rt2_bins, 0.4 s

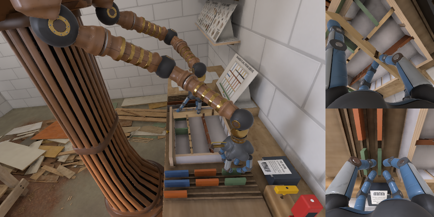R 674 -285 93, 0 0 -100, 70 72 0, 34, tips 0 -27 179, 27 0 179, 0 27 179, -27 0 179. L 556 106 149, -4 -2 -100, -2 100 -2, 5, tips 0 11 178, 133 0 168, 0 -13 179, -145 0 157. Base. Camera 456 -780 793, -12 82 -56, 99 5 -13

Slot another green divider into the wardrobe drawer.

0 128 128 128 128 128 128 211 128 128 128 128 128 128 128 128 128 128 128 128 129 127 124 126 127 128 255 128 128 128 128 128 128 128 128 128 128 128 128 128 128 128
